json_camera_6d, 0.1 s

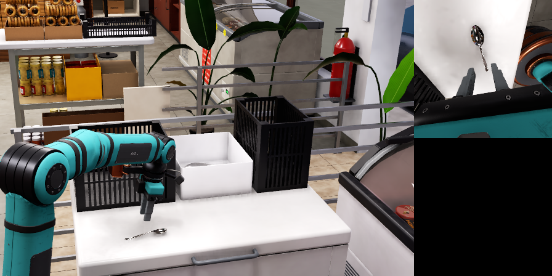R -193 237 1774, -21 93 31, 36 37 -86, 34. Camera 1756, 3 -93 -38
{"arm": {"position": [-0.193, 0.237, 1.774], "rotation": [0.909, 0.068, 0.411, 0.360, 0.369, -0.857], "gripper": 0.034}}

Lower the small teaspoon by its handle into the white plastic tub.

{"arm": {"position": [-0.196, 0.250, 1.774], "rotation": [0.905, 0.070, 0.419, 0.368, 0.363, -0.856], "gripper": 0.034}}
